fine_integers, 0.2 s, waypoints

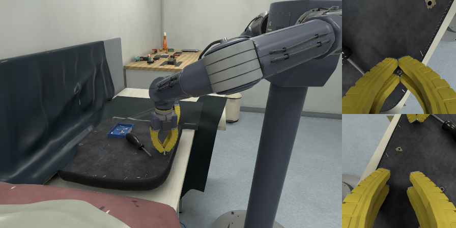R 521 3 95, 1 77 -64, 100 1 2, 31. L 548 190 89, 1 -5 -100, -97 -23 0, 0. Camera 548 957 563, -3 -92 -39, -100 3 1
52138,286,9515,-16861,-17218,-8174,3074,54844,19032,8878,24358,-19331,568,0

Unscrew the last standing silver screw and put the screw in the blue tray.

52074,291,8939,-16906,-17152,-8069,2989,55403,19470,8371,28703,-12305,721,27
